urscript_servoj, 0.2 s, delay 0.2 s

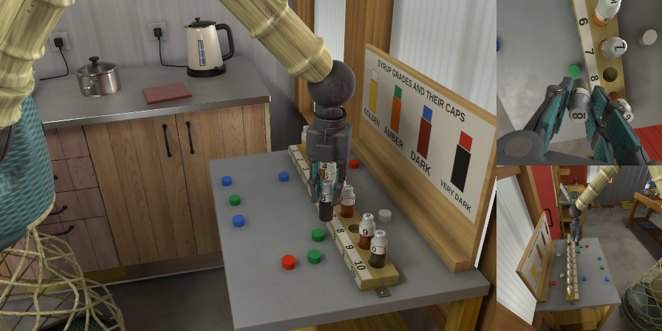R joints 149 24 -24 101 -9 -42 -63, 646 -599 999, -1 1 -100, 60 -80 -1, 28. Torso joints 636. Base. Camera 126 -1179 1497, 44 76 -49, 84 -53 -7
servoj([2.5954, 0.4168, -0.4183, 1.7628, -0.1586, -0.7341, -1.0942])
rq_move(191)
set_torso([0.636])
set_base([0.000, 0.000, 0.0000])

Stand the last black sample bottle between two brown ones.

servoj([2.4888, 0.4525, -0.3641, 1.5825, -0.1495, -0.8021, -1.0993])
rq_move(213)
set_base([0.000, 0.000, -0.0003])
